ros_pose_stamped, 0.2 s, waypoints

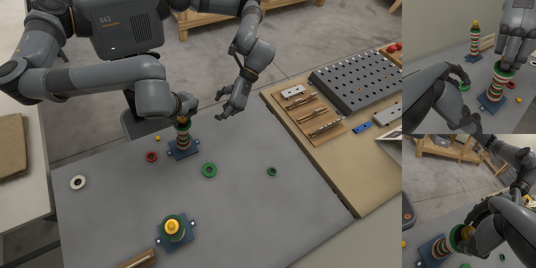R 533 33 1024, 0 0 -100, -45 89 0, 34, tips 17 22 123, 26 72 125, 6 72 124, -13 40 66. L 533 173 992, -29 -49 -82, -91 40 9, 39, tips 17 -8 116, 27 -84 117, 6 -43 75, -13 -40 66. Camera 873 -102 1555, -42 27 -87, 45 89 6
right_pose: {position: {x: 0.5331, y: 0.0327, z: 1.0242}, orientation: {x: 0.232, y: -0.973, z: 0.000, w: 0.000}}
right_gripper: {position: 0.0341}
right_thumb: {thumb_x: 0.0170, thumb_y: 0.0216, thumb_z: 0.1235}
right_index: {index_x: 0.0258, index_y: 0.0721, index_z: 0.1247}
right_middle: {middle_x: 0.0056, middle_y: 0.0723, middle_z: 0.1243}
right_ring: {ring_x: -0.0131, ring_y: 0.0399, ring_z: 0.0661}
left_pose: {position: {x: 0.5331, y: 0.1731, z: 0.9923}, orientation: {x: 0.533, y: -0.791, z: 0.128, w: 0.272}}
left_gripper: {position: 0.0387}
left_thumb: {thumb_x: 0.0172, thumb_y: -0.0084, thumb_z: 0.1159}
left_index: {index_x: 0.0272, index_y: -0.0838, index_z: 0.1167}
left_middle: {middle_x: 0.0056, middle_y: -0.0433, middle_z: 0.0746}
left_ring: {ring_x: -0.0131, ring_y: -0.0401, ring_z: 0.0664}

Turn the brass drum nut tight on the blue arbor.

right_pose: {position: {x: 0.5328, y: 0.0337, z: 1.0256}, orientation: {x: 0.293, y: -0.956, z: -0.003, w: -0.004}}
right_gripper: {position: 0.0258}
right_thumb: {thumb_x: 0.0170, thumb_y: 0.0258, thumb_z: 0.1235}
right_index: {index_x: 0.0258, index_y: 0.0671, index_z: 0.1247}
right_middle: {middle_x: 0.0056, middle_y: 0.0690, middle_z: 0.1243}
right_ring: {ring_x: -0.0131, ring_y: 0.0401, ring_z: 0.0664}
left_pose: {position: {x: 0.5329, y: 0.1730, z: 0.9923}, orientation: {x: 0.533, y: -0.791, z: 0.129, w: 0.272}}
left_gripper: {position: 0.0384}
left_thumb: {thumb_x: 0.0172, thumb_y: -0.0083, thumb_z: 0.1159}
left_index: {index_x: 0.0270, index_y: -0.0838, index_z: 0.1167}
left_middle: {middle_x: 0.0056, middle_y: -0.0434, middle_z: 0.0747}
left_ring: {ring_x: -0.0131, ring_y: -0.0401, ring_z: 0.0665}
